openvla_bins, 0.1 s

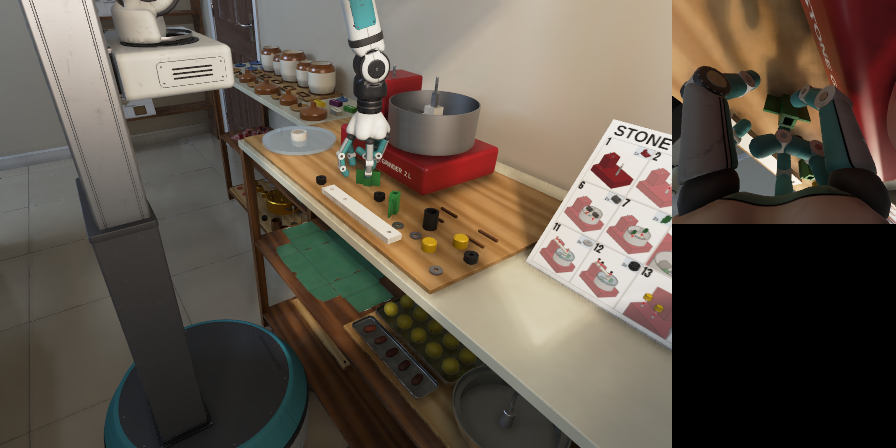R 78 -142 1086, 0 85 53, 61 42 -67, 52, tips 0 -55 147, 25 -8 146, -12 -17 93, -16 21 147, -52 -17 147. Base. Camera 1347, 0 -85 -53

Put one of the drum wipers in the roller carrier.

128 128 128 128 128 128 83 128 128 128 125 129 128 128 128 128 129 126 129 128 128 128 128 128 128
